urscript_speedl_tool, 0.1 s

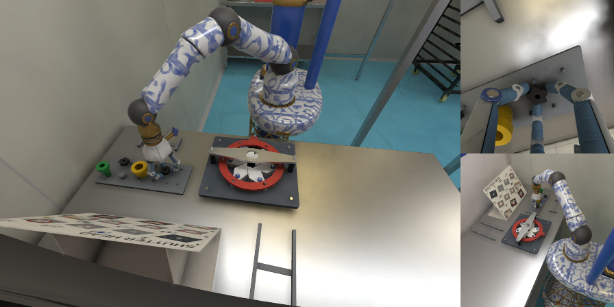R -242 594 474, 1 100 0, 48 0 -88, 33, tips 0 -24 146, 22 12 147, -21 12 147. Base. Camera 620, -1 73 68, 100 1 0

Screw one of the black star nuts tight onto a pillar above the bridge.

speedl(in_tool([0.000, 0.000, 0.000, 0.00, 0.00, 0.00]), a=5)
rq_move(212)
set_thumb([0.000, 0.012, 0.004])
set_index([-0.008, -0.003, 0.010])
set_middle([0.027, -0.015, 0.004])
set_base([0.000, 0.000, 0.00])
